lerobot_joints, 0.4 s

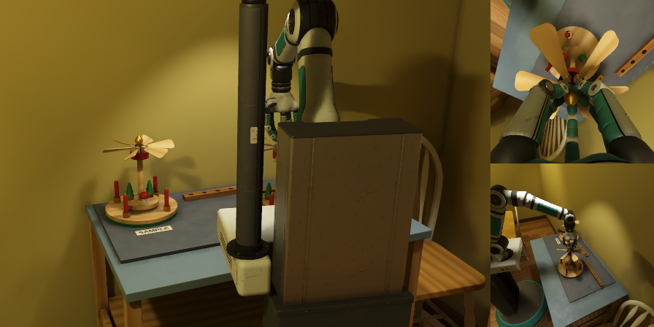R joints 5 16 100 -3 64 3, 577 -57 271, 1 -5 -100, 99 -12 2, 19, tips 0 -16 147, 14 -4 146, 9 13 147, -12 16 147, -19 -6 147. Torso joints 644. Base. Camera -1076 418 772, 92 -20 -33, -21 -98 2
{"j1.pos": 5.1, "j2.pos": 15.5, "j3.pos": 99.8, "j4.pos": -2.9, "j5.pos": 63.6, "j6.pos": 2.8, "grip.pos": 12, "thumb_x.pos": 0.0, "thumb_y.pos": -16.0, "thumb_z.pos": 146.8, "index_x.pos": 14.1, "index_y.pos": -4.3, "index_z.pos": 145.9, "middle_x.pos": 9.2, "middle_y.pos": 13.4, "middle_z.pos": 147.1, "ring_x.pos": -11.5, "ring_y.pos": 16.0, "ring_z.pos": 146.7, "little_x.pos": -18.6, "little_y.pos": -6.0, "little_z.pos": 146.9, "t1.pos": 643.7, "forward.pos": 0.0, "left.pos": 0.0, "turn_left.pos": 0.0}

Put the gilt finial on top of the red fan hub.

{"j1.pos": 5.1, "j2.pos": 16.0, "j3.pos": 100.6, "j4.pos": -2.8, "j5.pos": 62.3, "j6.pos": 2.8, "grip.pos": 2, "thumb_x.pos": -1.0, "thumb_y.pos": -1.7, "thumb_z.pos": 139.1, "index_x.pos": -1.1, "index_y.pos": -2.2, "index_z.pos": 136.8, "middle_x.pos": -5.8, "middle_y.pos": -0.8, "middle_z.pos": 135.9, "ring_x.pos": 1.5, "ring_y.pos": -3.9, "ring_z.pos": 132.7, "little_x.pos": 3.3, "little_y.pos": 3.5, "little_z.pos": 132.4, "t1.pos": 643.6, "forward.pos": -0.2, "left.pos": -0.2, "turn_left.pos": 0.0}
